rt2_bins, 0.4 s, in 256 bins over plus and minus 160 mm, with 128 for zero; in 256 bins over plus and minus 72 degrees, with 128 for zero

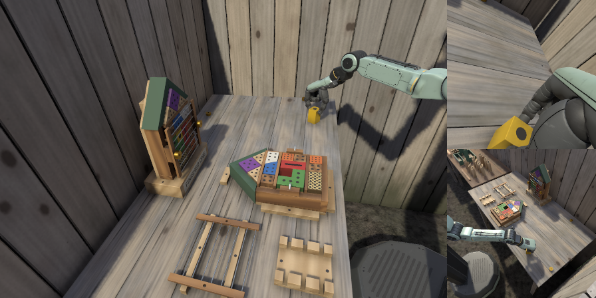R 628 -99 65, 0 0 -100, 99 -13 0, 17, tips 20 31 148, 20 82 150, 8 52 81, -13 49 72. Base. Camera 168 874 637, 60 -53 -59, -71 -70 -10

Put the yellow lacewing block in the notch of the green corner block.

0 126 135 163 128 128 129 249 128 128 128 128 128 128 128 129 126 128 129 126 128 128 128
